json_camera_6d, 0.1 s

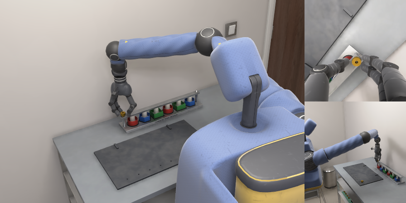R -148 53 1751, 5 87 50, -91 -17 37, 32, tips 0 -28 177, 15 27 178, -15 26 178. Base. Camera 1822, -6 -86 -50
{"arm": {"position": [-0.148, 0.053, 1.751], "rotation": [-0.407, 0.472, -0.782, -0.912, -0.166, 0.374], "gripper": 0.032, "thumb": [0.000, -0.028, 0.177], "index": [0.015, 0.027, 0.178], "middle": [-0.015, 0.026, 0.178]}, "base": [0.000, 0.000, 0.000]}

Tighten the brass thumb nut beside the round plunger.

{"arm": {"position": [-0.148, 0.052, 1.750], "rotation": [0.026, 0.500, -0.866, -0.999, 0.050, -0.001], "gripper": 0.033, "thumb": [0.000, -0.029, 0.177], "index": [0.015, 0.027, 0.178], "middle": [-0.015, 0.027, 0.178]}, "base": [0.000, 0.000, 0.000]}
